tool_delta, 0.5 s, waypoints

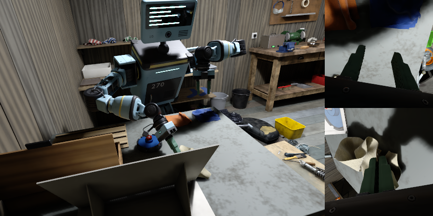R 28 520 675, 47 69 -55, -44 72 53, 3. L 202 378 1002, -1 99 -17, 100 1 -4, 44. Base. Camera 558, -3 42 91, 100 7 0

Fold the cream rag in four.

R500500500500500500497 L500500500 B500500500
